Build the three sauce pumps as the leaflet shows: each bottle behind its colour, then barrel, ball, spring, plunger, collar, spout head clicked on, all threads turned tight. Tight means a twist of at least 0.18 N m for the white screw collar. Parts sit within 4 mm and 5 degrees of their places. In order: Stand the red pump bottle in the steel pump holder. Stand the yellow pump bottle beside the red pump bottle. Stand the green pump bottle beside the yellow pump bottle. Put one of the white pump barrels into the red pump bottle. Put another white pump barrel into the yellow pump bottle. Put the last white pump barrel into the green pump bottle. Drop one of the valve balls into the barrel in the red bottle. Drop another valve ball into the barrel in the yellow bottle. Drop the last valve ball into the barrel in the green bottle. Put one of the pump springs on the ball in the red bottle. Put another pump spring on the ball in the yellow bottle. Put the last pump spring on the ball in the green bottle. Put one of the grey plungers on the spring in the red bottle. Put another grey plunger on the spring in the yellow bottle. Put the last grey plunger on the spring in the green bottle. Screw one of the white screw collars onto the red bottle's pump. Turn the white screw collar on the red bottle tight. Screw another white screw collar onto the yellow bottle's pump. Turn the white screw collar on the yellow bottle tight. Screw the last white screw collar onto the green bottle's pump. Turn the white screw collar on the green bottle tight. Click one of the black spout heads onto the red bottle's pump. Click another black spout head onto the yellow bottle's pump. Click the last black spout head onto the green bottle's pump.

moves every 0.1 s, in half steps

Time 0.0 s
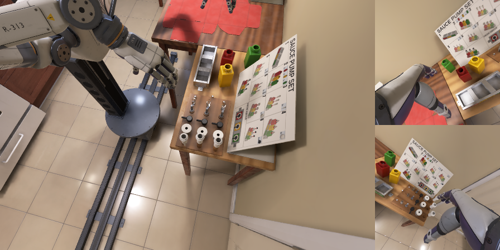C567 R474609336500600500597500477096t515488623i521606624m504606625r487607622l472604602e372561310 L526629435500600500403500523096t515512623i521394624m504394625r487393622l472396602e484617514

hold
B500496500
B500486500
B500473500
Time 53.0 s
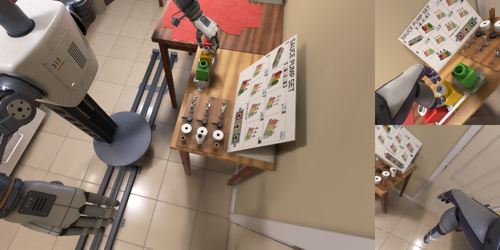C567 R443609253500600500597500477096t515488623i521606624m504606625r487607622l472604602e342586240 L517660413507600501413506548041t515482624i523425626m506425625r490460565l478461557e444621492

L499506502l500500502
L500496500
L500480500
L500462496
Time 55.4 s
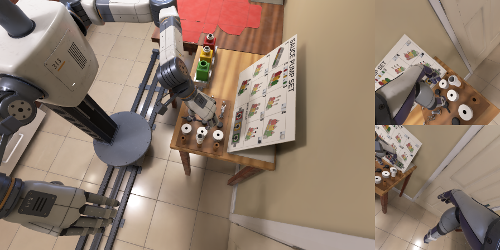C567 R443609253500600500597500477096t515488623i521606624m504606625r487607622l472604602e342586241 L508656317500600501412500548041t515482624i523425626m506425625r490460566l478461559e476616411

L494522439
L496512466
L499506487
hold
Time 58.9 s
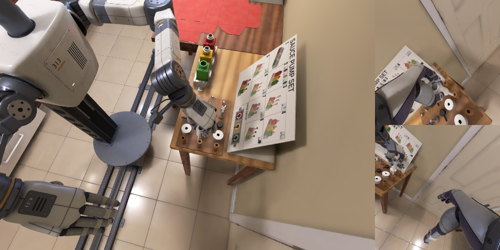C567 R443609253500600500597500477096t515488623i521606624m504606625r487607622l472604602e342586240 L506644309501600500412501548016t515470624i524440626m506439625r490460561l479460555e473611403

L502410537501500498500r500500497l500499498
L507436571
L507470600499500497500i498507497r500499497l500499498
L509490615t502488497i498508497m500506498l500499498e513504616
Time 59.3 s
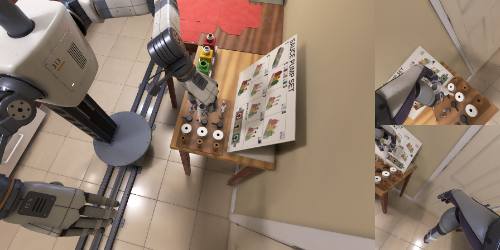C567 R443609253500600500597500477096t515488623i521606624m504606625r487607622l472604602e342586240 L507633324503600500412502548016t515471624i524441626m506439625r490459558l478459553e475605414

L508502620t502486497i498509497e507508619
L508504620500500500500t502486496r499499499e498506618
L507504621501500498500l500500499
L508504620m499506497r499499499
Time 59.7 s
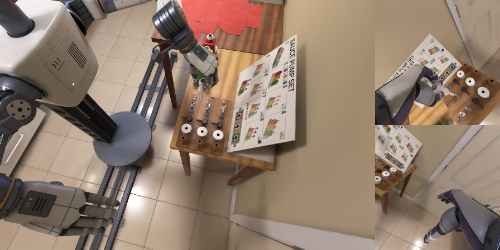C567 R443609253500600500597500477096t515488623i521606624m504606625r487607622l472604602e342586240 L509634348504600500412504548015t515470624i524440626m506439625r490458557l478458551e475607438

L508504620
L508504620500500500500
L507500619
L507502619501500498500e453510603
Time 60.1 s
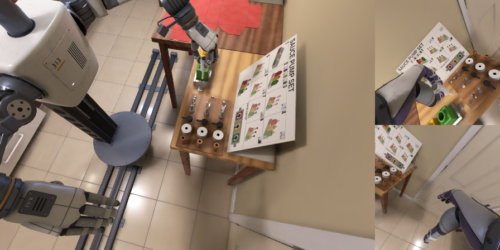C567 R443609253500600500597500477096t515488623i521606624m504606625r487607622l472604602e342586240 L511634373505600499412504548015t515470624i524440626m506439625r490458556l478458551e469611460

L507502619
L508504610501500498500
L504510581
L505514548
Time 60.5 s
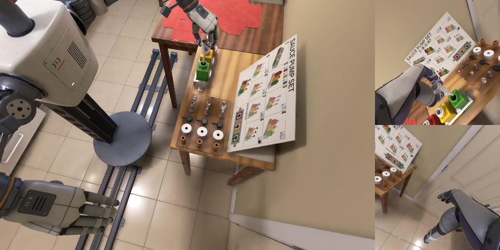C567 R443609253500600500597500477096t515488623i521606624m504606625r487607622l472604602e342586240 L512636392506600499412505548015t515470624i524440626m506439625r490458556l478458551e459614477

L503512521500500500500
hold
hold
hold
Lt501487497r500499500
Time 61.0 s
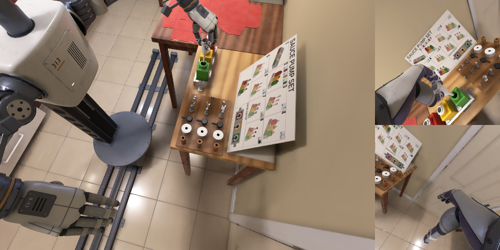C567 R443609253500600500597500477096t515488623i521606624m504606625r487607622l472604602e342586240 L512637394506600499412506548015t515470624i524440626m506439625r490458556l478458551e457615479

hold
hold
L499512497
L499526497497500501500
